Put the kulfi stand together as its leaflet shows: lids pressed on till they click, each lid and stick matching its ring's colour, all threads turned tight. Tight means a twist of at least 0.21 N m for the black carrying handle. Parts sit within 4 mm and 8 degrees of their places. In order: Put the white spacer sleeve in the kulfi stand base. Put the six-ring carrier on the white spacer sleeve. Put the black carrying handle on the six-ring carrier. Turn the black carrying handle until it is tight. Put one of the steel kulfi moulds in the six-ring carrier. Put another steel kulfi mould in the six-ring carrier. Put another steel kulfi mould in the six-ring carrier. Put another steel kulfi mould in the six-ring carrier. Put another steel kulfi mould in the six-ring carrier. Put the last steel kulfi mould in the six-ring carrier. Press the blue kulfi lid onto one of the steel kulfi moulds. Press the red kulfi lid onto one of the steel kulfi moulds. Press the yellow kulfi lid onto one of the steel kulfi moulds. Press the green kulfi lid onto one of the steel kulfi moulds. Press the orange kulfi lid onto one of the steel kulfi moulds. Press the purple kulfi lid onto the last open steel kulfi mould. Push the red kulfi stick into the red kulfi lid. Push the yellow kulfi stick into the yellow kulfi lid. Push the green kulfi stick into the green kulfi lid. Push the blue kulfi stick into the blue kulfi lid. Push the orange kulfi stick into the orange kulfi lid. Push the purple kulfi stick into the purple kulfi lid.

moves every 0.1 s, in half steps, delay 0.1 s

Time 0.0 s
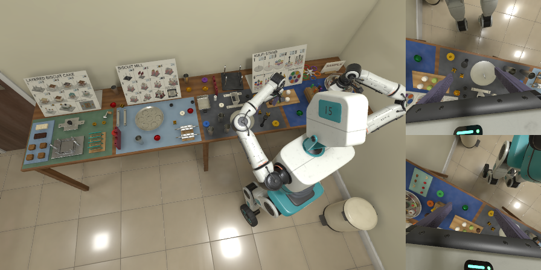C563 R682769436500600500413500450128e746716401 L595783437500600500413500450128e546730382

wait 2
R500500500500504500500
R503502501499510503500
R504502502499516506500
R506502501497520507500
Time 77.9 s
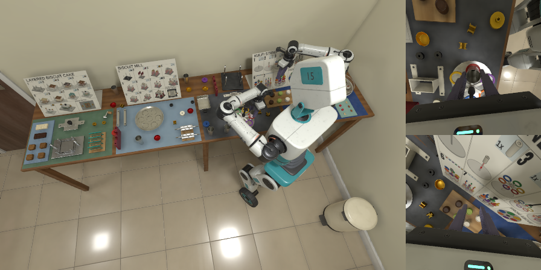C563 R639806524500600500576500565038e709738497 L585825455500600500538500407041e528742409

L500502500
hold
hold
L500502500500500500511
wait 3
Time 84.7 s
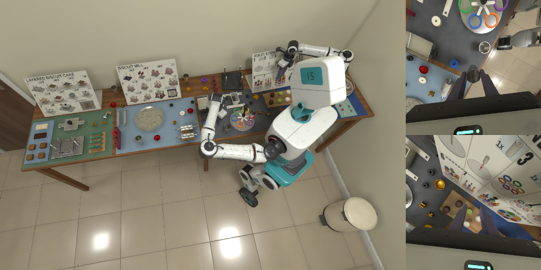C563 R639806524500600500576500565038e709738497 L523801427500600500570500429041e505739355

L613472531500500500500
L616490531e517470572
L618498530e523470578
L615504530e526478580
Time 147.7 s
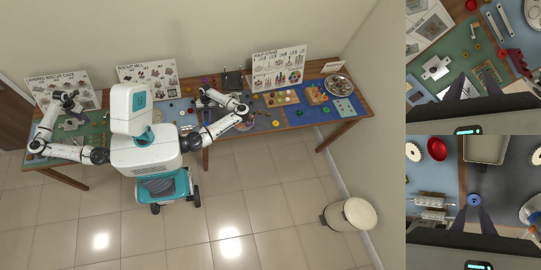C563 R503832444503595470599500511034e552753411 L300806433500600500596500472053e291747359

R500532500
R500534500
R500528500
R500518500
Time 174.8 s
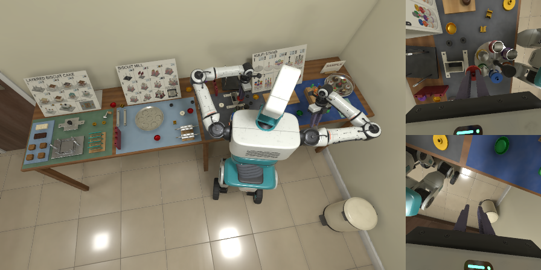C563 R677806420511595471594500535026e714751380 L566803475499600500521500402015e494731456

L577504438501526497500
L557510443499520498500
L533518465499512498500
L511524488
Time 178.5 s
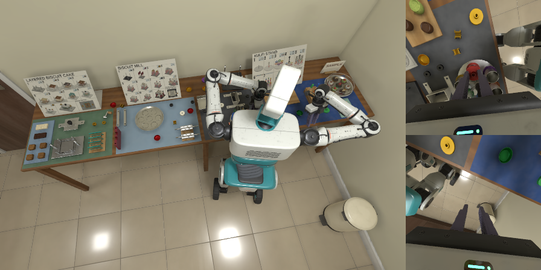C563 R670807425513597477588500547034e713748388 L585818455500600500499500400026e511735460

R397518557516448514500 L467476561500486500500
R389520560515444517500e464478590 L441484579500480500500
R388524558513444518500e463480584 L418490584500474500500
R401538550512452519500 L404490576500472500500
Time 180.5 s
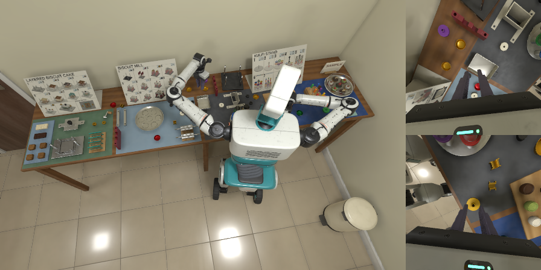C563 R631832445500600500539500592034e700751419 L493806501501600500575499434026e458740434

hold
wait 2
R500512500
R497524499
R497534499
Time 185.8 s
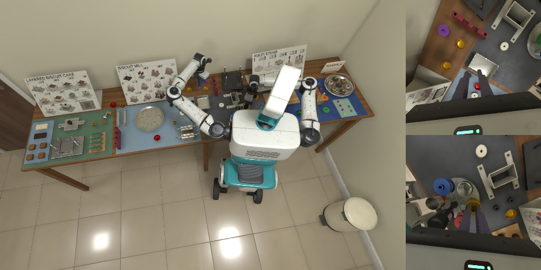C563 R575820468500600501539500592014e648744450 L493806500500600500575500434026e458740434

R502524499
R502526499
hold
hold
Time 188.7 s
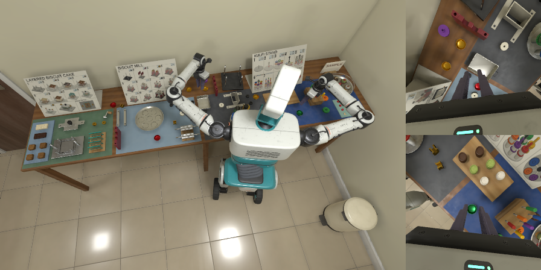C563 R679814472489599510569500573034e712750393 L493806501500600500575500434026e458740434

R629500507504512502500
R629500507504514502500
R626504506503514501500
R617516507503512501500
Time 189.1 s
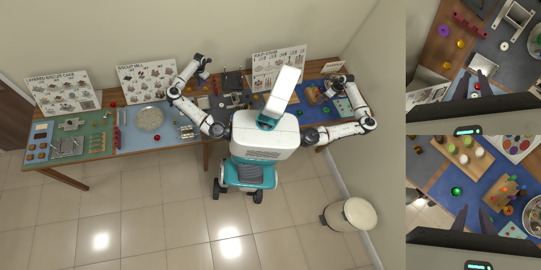C563 R708814473487598513576501566034e713752389 L493806501500600500575500434026e458740434

R604532508503510501500e495500515
R574554506504508500500e498504513
R544566506
R518560503
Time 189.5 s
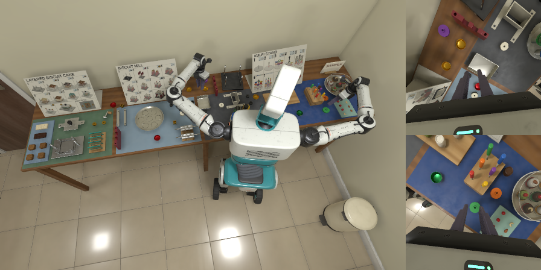C563 R727821473487598516579501561034e713753391 L493806501500600500575500434026e458740434

R507542503
R501526502
R498514501
R498506501
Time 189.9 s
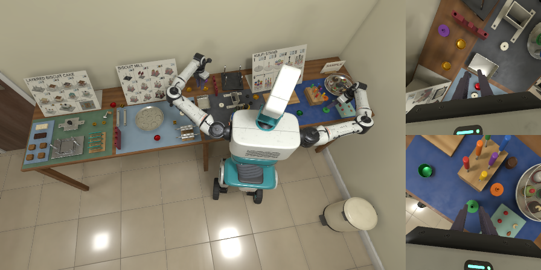C563 R730831474487598517580500560034e712755393 L493806501500600500575500434026e458740434

hold
hold
hold
hold
R497512499
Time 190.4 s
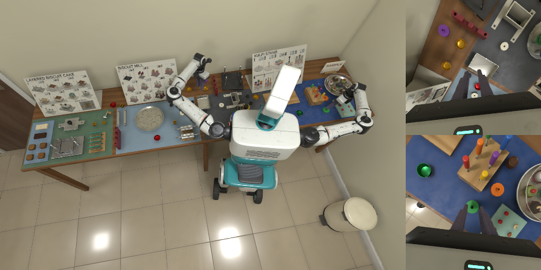C563 R729831474488598517580500560034e712755393 L493806501500600500575500434026e458740434

R496524500
R496532500
R497534502500502500500
R498530501
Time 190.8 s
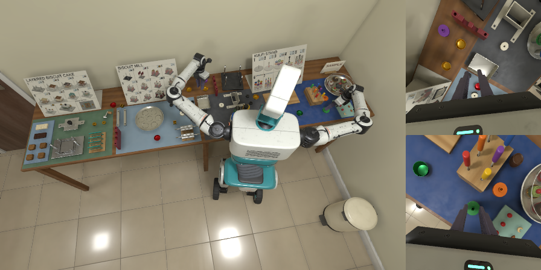C563 R729838474488598517580500560034e712757394 L493806501500600500575500434026e458740434

R500518500500500500500
R499508498
hold
R500500500
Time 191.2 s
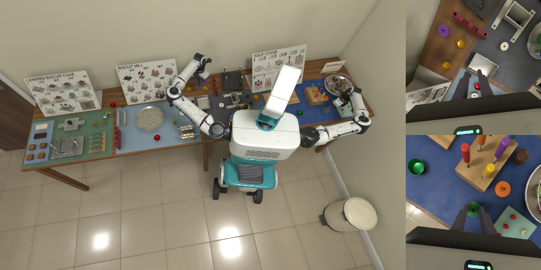C563 R728840474488598517580500560034e712757394 L493806501500600500575500434026e458740434

R501500502500500500466
hold
R500500500
hold
hold
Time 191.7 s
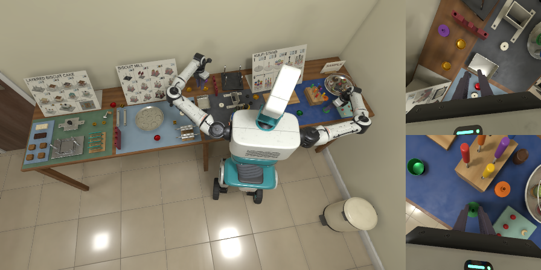C563 R728840474488598517580500560014e712757394 L493806501500600500575500434026e458740434

hold
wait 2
R500484500
R499466498
R493438500
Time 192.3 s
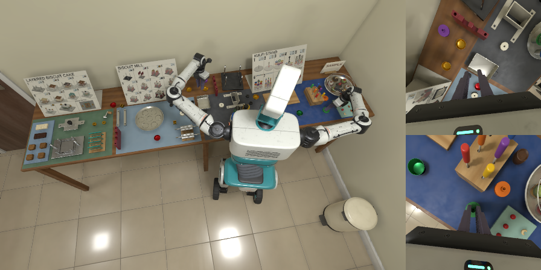C563 R729839474488598517580500560014e712757394 L493806501500600500575500434026e458740434

R484416501
R461402498
R435402498
R408424496
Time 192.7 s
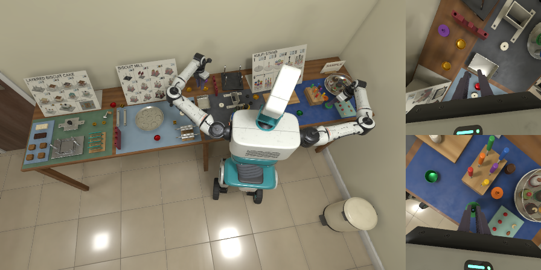C563 R722819474488598517580499560014e713753389 L493806501500600500575500434026e458740434

R387450497e500484488
R376474497
R370490496
R368498495
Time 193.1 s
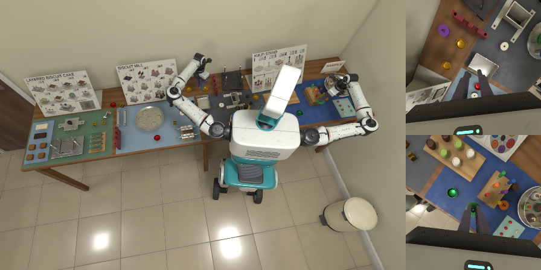C563 R701809474489598517580499560014e713750387 L493806501500600500575500434026e458740434

R368498495
R368500495
R369500497e483484553
R369498497e479482560
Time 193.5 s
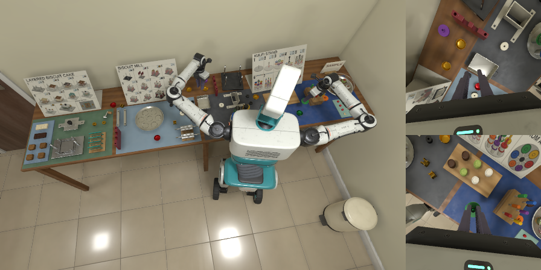C563 R672809473489598517580499560014e712749394 L493806501500600500575500434026e458740434

R369496497e473480566
R368498495e464478574
R370498496e455478580
R370498496e444480584
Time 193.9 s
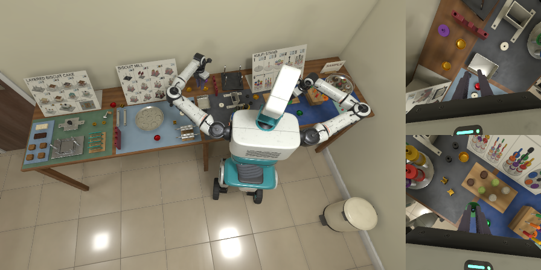C563 R644808472488598516580499560014e705745409 L493806501500600500575500434026e458740434

R370496496e434480583
R372498495e425478580
R370496496
R370496496
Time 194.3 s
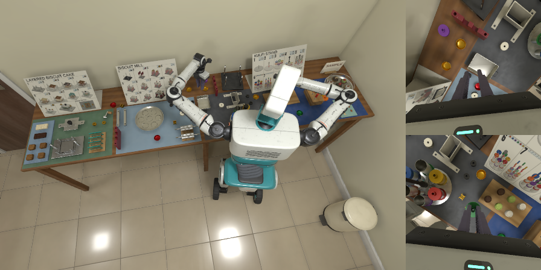C563 R612808471489598516580499560014e685738433 L493806501500600500575500434026e458740434

R370496496
R370496496
R375498496
R387500497e399490530
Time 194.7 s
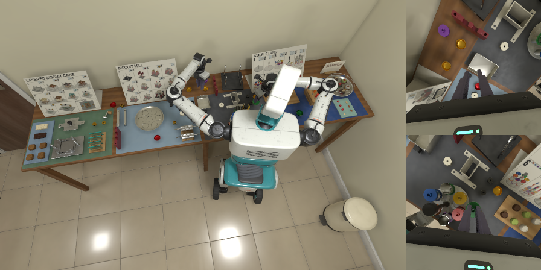C563 R583807470489598516580499560014e661736446 L493806501500600500575500434026e458740434

R405504498
R441514499
R475524501
R496522500
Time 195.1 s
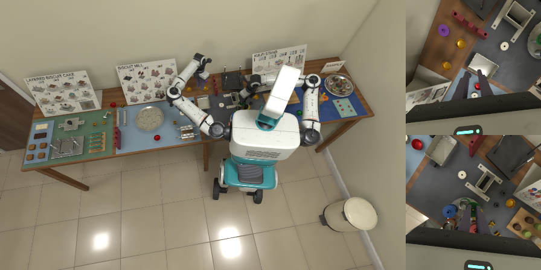C563 R566808470489598516580499560014e648736448 L493806501500600500575500434026e458740434

R501514502
R501506502
hold
hold
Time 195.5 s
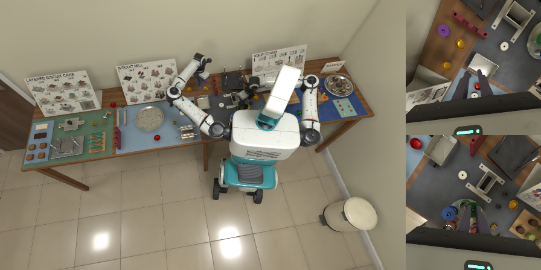C563 R565812470488598517580500560014e647738449 L493806501500600500575500434026e458740434

R502500499
hold
R500500500
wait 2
R489502493
R478504483
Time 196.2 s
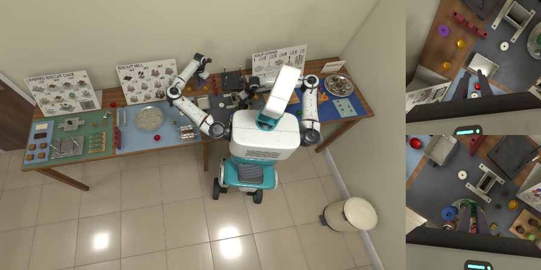C563 R565812470488598517580500560014e647738449 L493806501500600500575500434026e458740434

R473510479
R475518483
R484522489
R493522497
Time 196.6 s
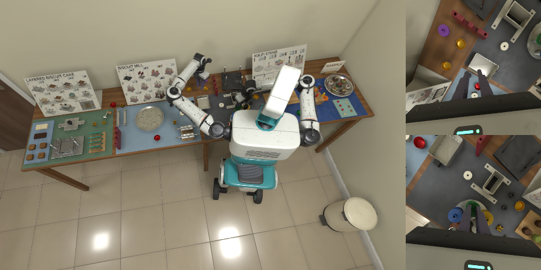C563 R559815466488598517580499560014e642739450 L493806501500600500575500434026e458740434

R499520498
R500518500
R500516500
R500516500
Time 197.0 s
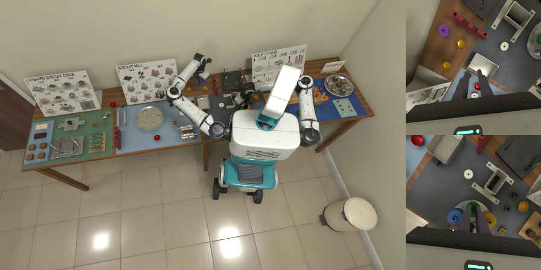C563 R559819466488598517580500560014e641741450 L493806501500600500575500434026e458740434

R500520500
R502524499
R502526499
hold
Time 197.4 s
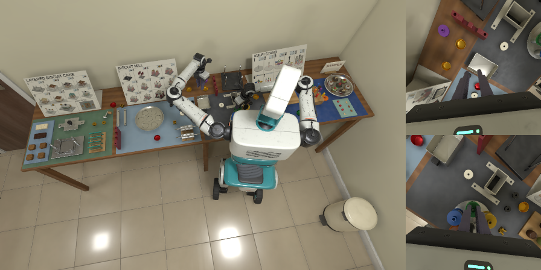C563 R559819466487598518580500560014e641741450 L493806500500600500575500434026e458740434

hold
R500512500
R500502500497500499512
R500498500
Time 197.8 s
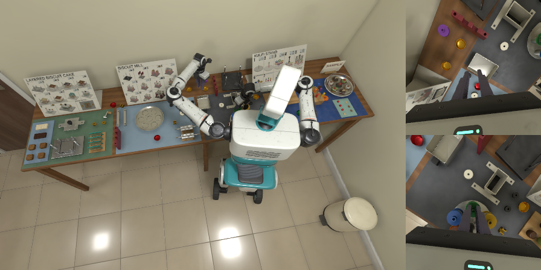C563 R559819466488598517580500560014e642741450 L493806500500600500575500434026e458740434

hold
hold
R500498500
R500486500
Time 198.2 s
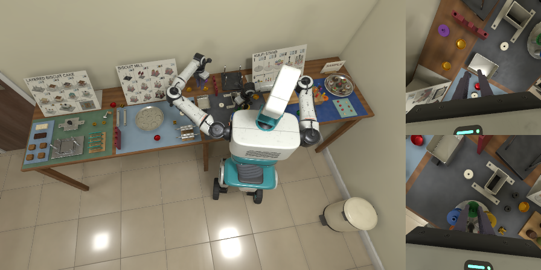C563 R559819466488598516580500560026e642741450 L493806501500600500575500434026e458740434

R507472503500500500508
R533470522501504502500
R562478546503506501500
R587486561503508501500
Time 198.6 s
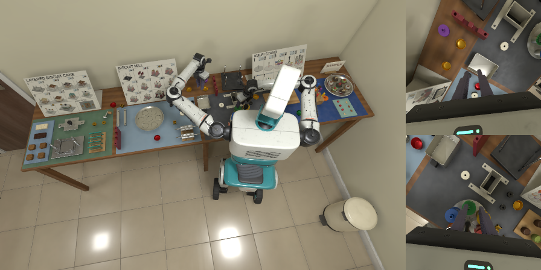C563 R564814469487598517581500559034e645739450 L493806500500600500575500434026e458740434

R606494564501510502500
R614496558501510502500
R618496554503510501500e594502465
R621496547506512501500e588502459
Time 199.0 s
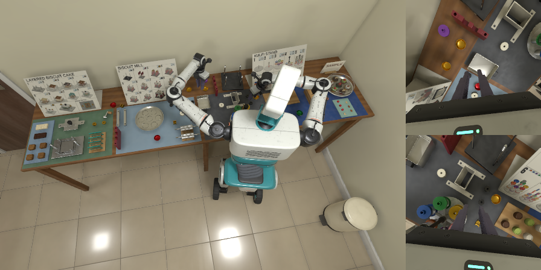C563 R587812482487597520585501553034e664740445 L493806501500600500575500434026e458740434

R622494542504512502500e586506453
R625494535503510501500e579504449
R627496529503510501500
R626494525503512501500
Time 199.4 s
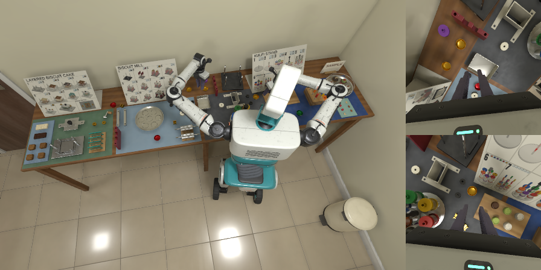C563 R615811491487596524589501546034e684741435 L493807501500600500575500434026e458740434

R626494521503512501500
R628494517504512500500
R629496514504512500500
R630496511502510499500
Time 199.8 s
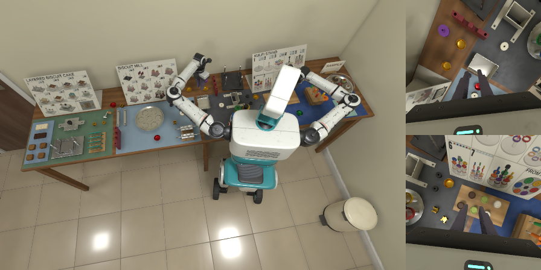C563 R643810495488595527593501537034e698744421 L493806501500600500575500434026e458740434

R630496511502510499500e534506446
R628494512503512501500e527504453
R629494514504512500500e524508455
R631494513504512500500e517506466
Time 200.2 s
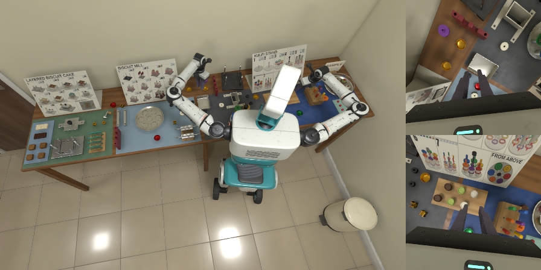C563 R672809497490595530595501530034e706746409 L493806500500600500575500434026e458740434

R631494513504512500500
R628494512504510500500
R628496512503510501500
R630496511503512501500
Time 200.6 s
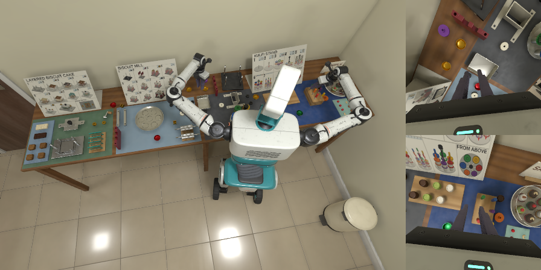C563 R704807500492594534598501521034e709748402 L493806500500600500575500434026e458740434

R627502511503512498500
R613520512503510498500
R593542510503508498500
R564562508503506498500
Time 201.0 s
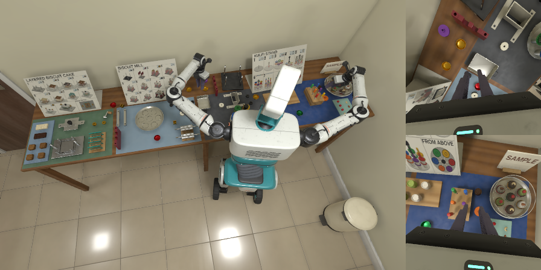C563 R729811502494593536599501514034e707751407 L493806501500600500575500434026e458740434

R538570505
R518560503501502497500
R505542504
R499526503
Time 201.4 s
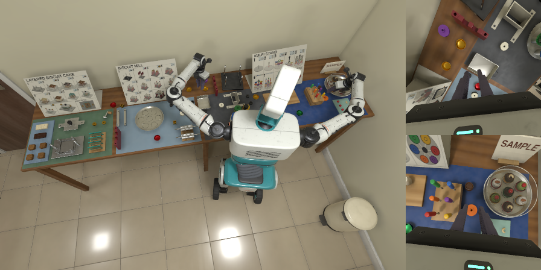C563 R735823502495593537599500512034e706755409 L493806501500600500575500434026e458740434

R498514501
R500506500
hold
hold
